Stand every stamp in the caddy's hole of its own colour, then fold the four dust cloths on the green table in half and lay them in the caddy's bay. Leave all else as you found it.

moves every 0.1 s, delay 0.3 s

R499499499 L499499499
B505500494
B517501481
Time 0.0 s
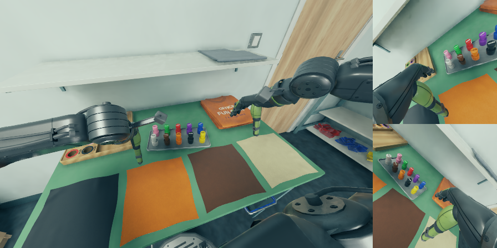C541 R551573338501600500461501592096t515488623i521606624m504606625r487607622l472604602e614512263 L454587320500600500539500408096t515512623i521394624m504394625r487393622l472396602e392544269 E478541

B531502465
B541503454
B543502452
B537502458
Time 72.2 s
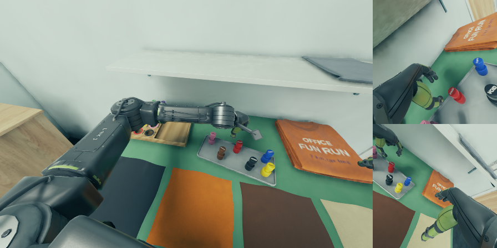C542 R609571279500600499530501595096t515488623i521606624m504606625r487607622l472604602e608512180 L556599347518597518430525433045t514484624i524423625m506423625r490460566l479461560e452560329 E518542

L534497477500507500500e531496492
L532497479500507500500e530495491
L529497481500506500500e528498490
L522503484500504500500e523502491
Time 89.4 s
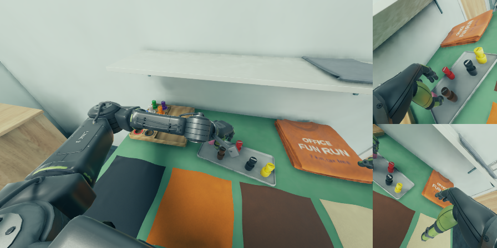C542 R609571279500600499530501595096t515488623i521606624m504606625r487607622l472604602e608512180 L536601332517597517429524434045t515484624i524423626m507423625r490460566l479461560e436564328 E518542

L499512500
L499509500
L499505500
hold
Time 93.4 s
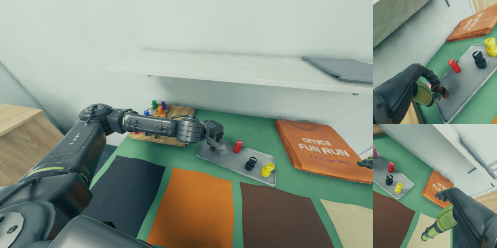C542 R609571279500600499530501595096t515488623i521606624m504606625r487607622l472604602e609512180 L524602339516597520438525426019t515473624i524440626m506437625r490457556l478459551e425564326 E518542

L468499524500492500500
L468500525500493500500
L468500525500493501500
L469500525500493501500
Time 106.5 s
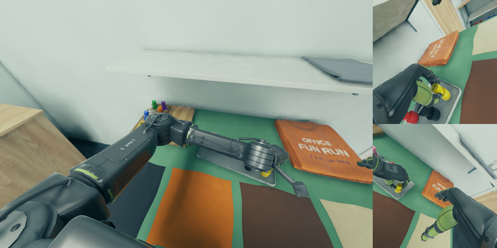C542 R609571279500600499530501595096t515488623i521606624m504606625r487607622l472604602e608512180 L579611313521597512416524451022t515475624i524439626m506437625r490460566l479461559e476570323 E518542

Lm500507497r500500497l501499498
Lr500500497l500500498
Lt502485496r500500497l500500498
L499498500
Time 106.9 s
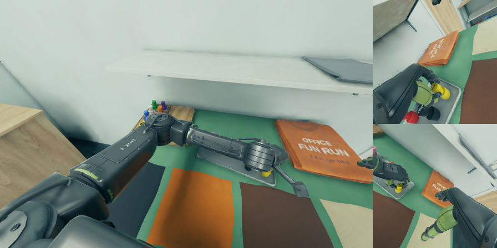C542 R609571279500600499530501595096t515488623i521606624m504606625r487607622l472604602e608512180 L579611313521597512416524451020t515473624i524439626m506437625r490460562l479460556e476570323 E518542

L499494500r500499497l500499498
L499488500
L499482499
L499477499r499499499l500499499
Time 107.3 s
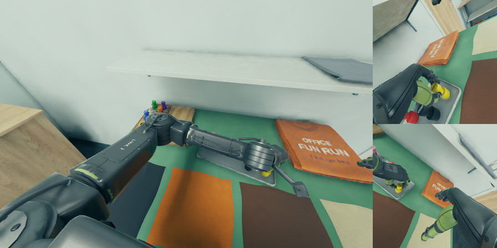C542 R609571279500600499530501595096t515488623i521606624m504606625r487607622l472604602e608512180 L579610313521597512416524451020t515473624i524440626m507437625r490460559l479460553e476569323 E518542

L499472499
L497468500
L493469502500499500500r500498499
L486473506500497500500e492481505
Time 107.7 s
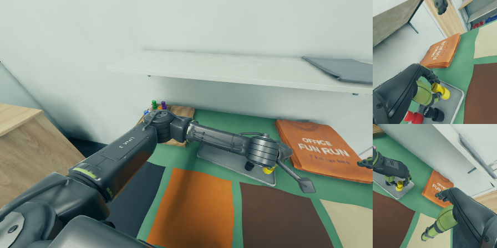C542 R609571279500600499530501595096t515488623i521606624m504606625r487607622l472604602e608512180 L579602313521597512417524450020t515473624i524440626m507437625r490459557l478459552e476565323 E518542

L476484512500495500500
L468494516500494500500
L464498518500494500500
L464499518500493500500
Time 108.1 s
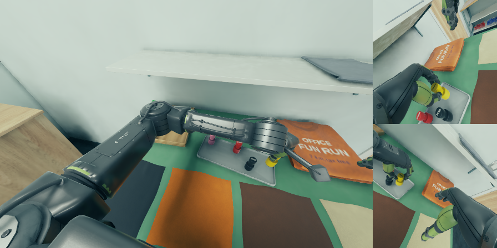C542 R609571279500600499530501595096t515488623i521606624m504606625r487607622l472604602e608512180 L575590315521597513418524448020t515473624i524440626m507437625r490457556l478458551e472558326 E518542

L464499518500493500500
L464499518500493500500e470498504
L464499518500493501500e469498503
L464499518500493501500e468498502
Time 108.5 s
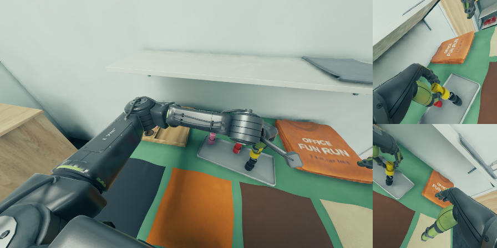C542 R609571279500600499530501595096t515488623i521606624m504606625r487607622l472604602e608512180 L562590322520597515423525441020t515473624i524440626m507437625r490457556l478458551e462559328 E518542

L464500518500493500500e468500500
L463500518500493500500e468501498
L464499519500493500500e467500497
L464500518499493500500e469499495
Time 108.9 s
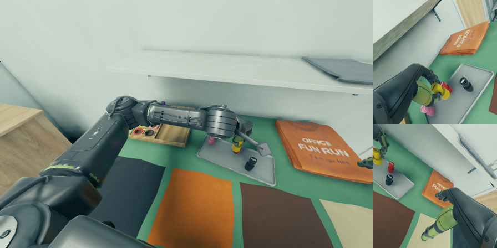C542 R609571279500600499530501595096t515488623i521606624m504606625r487607622l472604602e608512180 L544590330517597517430524433020t515473624i524440626m507437625r490457556l478458551e444559329 E518542

L464499518500493500500
L464498518500493500500
L464499518500493500500
L464500519500493500500
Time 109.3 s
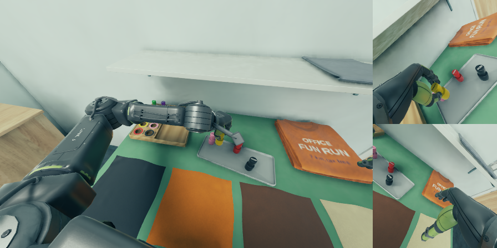C542 R609571279500600499530501595096t515488623i521606624m504606625r487607622l472604602e609512180 L529590338516597518438524425020t515473624i524440626m507437625r490457556l478458551e429559327 E518542

L464503519500493501500t503485496
L464505518500493501500e470499487
L465506518500494500500e469500485
L465506518500494500500e470500484
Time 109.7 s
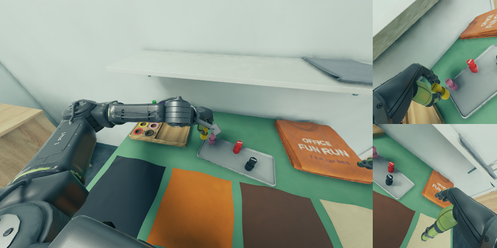C542 R610572279500600499530501595096t515488623i521606624m504606625r487607622l472604602e609512180 L515590345514597520445525420020t515473624i524440626m507437625r490457556l478458551e418560324 E518542

L465507518500494500500e472500483
L465507518500494500500
L465508519500494500500
L465508519500493500500
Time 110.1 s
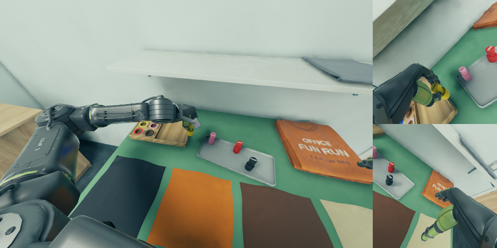C542 R609571279500600499530501595096t515488623i521606624m504606625r487607622l472604602e609512180 L500593353512597521453524415020t516473624i524440626m507437625r490457556l478458551e406560317 E518542

L466507518500493500500
L466507518500494500500
L465508518500494500500
L465507518500494500500
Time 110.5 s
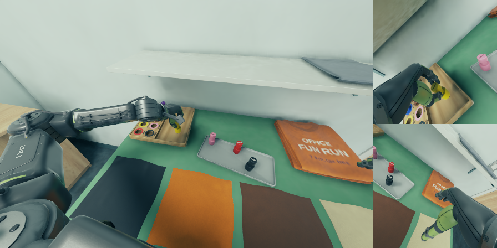C542 R610572279500600499530501595096t515488623i521606624m504606625r487607622l472604602e609512180 L482598362509597522463524410020t516473624i524440626m507437625r490457556l478458551e394561308 E518542

L465506518501494500500
L465506517501494500500
L464504516500494500500
L464502515500494500500
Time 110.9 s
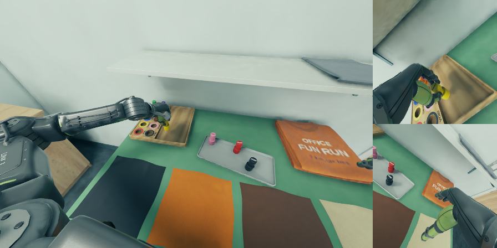C542 R610572279500600499530501595096t515488623i521606624m504606625r487607622l472604602e609512180 L467601370507597523471524407020t516473624i524440626m507437625r490457556l478458551e387561301 E518542

L465501514500495500500
L467501512500495500500
L470501510500495500500
L475500509500496500500
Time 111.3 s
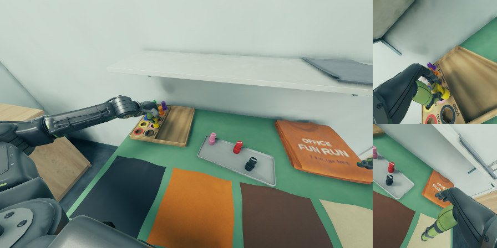C542 R610572279500600499530501595096t515488623i521606624m504606625r487607622l472604602e609512180 L451603377505597524479524405020t516473624i524440626m507437625r490457556l478458551e382559295 E518542

L479500508500497500500t501485496m499506498
L483500506500497500500
L487500505
L492499503
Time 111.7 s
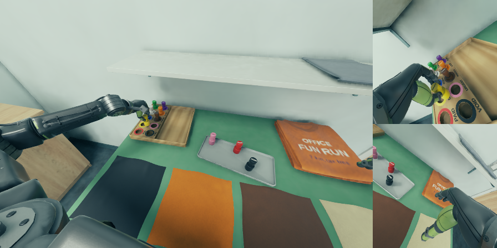C542 R610572279500600499530501595096t515488623i521606624m504606625r487607622l472604602e609512180 L439603381504597524485524404020t516473624i524440626m507437625r490457556l478458551e380558291 E518542

L496499501500499500500
hold
hold
hold
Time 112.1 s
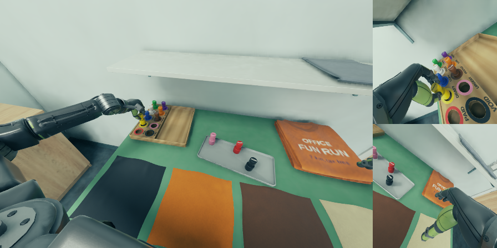C542 R610572279500600499530501595096t515488623i521606624m504606625r487607622l472604602e609512180 L434604383504597524487524404020t515473624i524440626m506437625r490457556l478458551e379558290 E518542

hold
hold
L502500500
hold
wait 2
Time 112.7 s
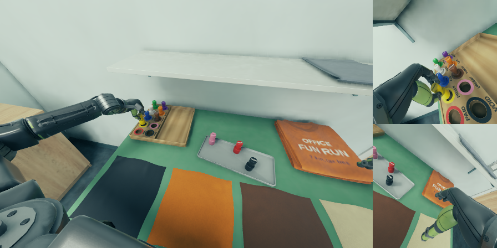C542 R610572279500600499530501595096t515488623i521606624m504606625r487607622l472604602e609512180 L434604383503597524488524404020t515473624i524440626m506437625r490457556l478458551e380558290 E518542

hold
L501500500499500501500
L502501501498500502500
L502501502498500501500
L501501502498500501500
hold
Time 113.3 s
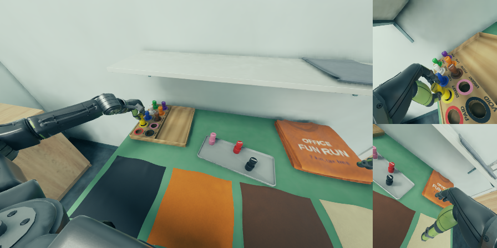C542 R610572279500600499530501595096t515488623i521606624m504606625r487607622l472604602e609512180 L434604383502597522488522403020t515473624i524440626m506437625r490457556l478458551e380559291 E518542

L500501500
L500502499
L500503499
L500503500
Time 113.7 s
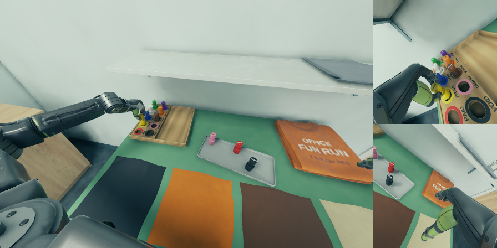C542 R610572279500600499530501595096t515488623i521606624m504606625r487607622l472604602e609512180 L435605384501598521487521403020t515473624i524440626m506437625r490457556l478458551e381559292 E518542

L500503500
L501504500
L501505500
L500505500t500485496i498508497m500505498
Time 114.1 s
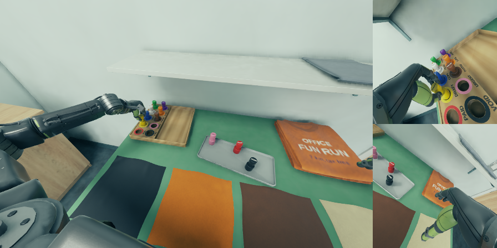C542 R610572279500600499530501595096t515488623i521606624m504606625r487607622l472604602e609512180 L434607383501598521487521403020t515473624i524440626m506437625r490457556l478458551e381559292 E518542

L500505499
L500505500
L500504500
hold
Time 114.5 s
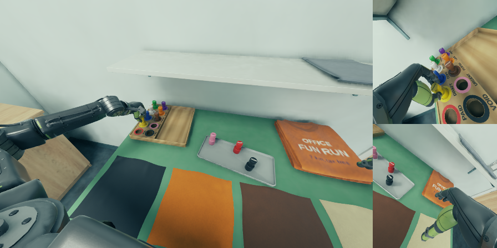C542 R610572279500600499530501595096t515488623i521606624m504606625r487607622l472604602e609512180 L435609383501598521487521403019t514473624i524440625m506437625r490457556l478458551e381560292 E518542

L500501500
L500501500
hold
L501501499
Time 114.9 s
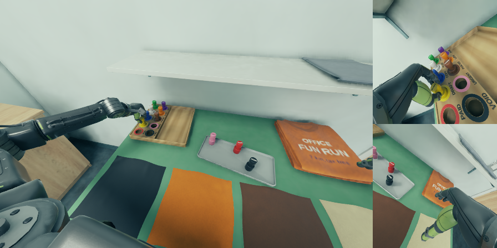C542 R610572279500600499530501595096t515488623i521606624m504606625r487607622l472604602e609512180 L434611384501598521487521403019t514473624i524440625m506437625r490457556l478458551e381560292 E518542

hold
L500499500
hold
Lt503485496
hold
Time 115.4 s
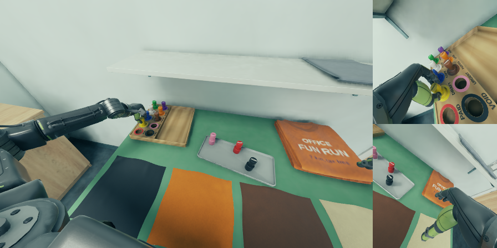C542 R610572279500600499530501595096t515488623i521606624m504606625r487607622l472604602e609512180 L435611383501598521487521403019t513473624i524440625m506437625r490457556l478458551e381560292 E518542

hold
hold
Lt503486497i499507498m500505499
Lt501494499i499503499m500502499
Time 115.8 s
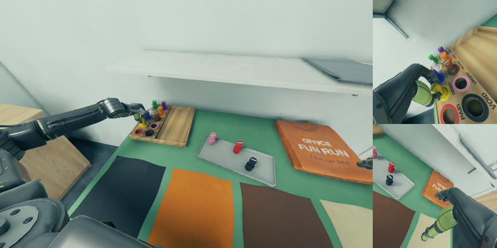C542 R610572279500600499530501595096t515488623i521606624m504606625r487607622l472604602e609512180 L434611384501598521487521403020t514473624i524440625m506437625r490457556l478458551e381560292 E518542

Lt500501500i500499500m500499500
Lt500503500i500498500m500497500
Lt500504500i500496500m500496500
Lt500512500i501484500m500488500r500501502l500501502
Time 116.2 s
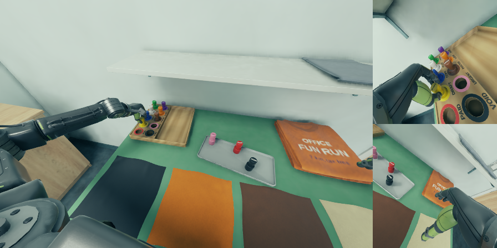C542 R610572279500600499530501595096t515488623i521606624m504606625r487607622l472604602e609512180 L434611384501598521487521403021t514474624i524439626m506436625r490457556l478458551e381560292 E518542

Lt501508500i500486500m500490500r500502506l500501503
Lr500501504l501503504
Li499498500l501501505
Lr500502504
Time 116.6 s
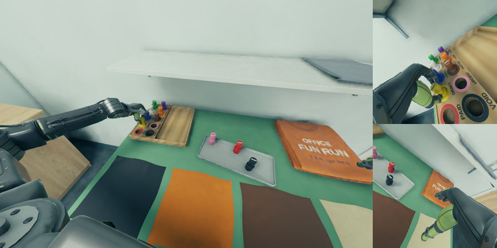C542 R610572279500600499530501595096t515488623i521606624m504606625r487607622l472604602e609512180 L434611384501598521487521403043t514483624i525425626m506425625r490458559l478459553e381560292 E518542

Ll500500503
L500496499501500499500t500499500
L500490499503500499500r500500502l500500501
L500483499504500499500
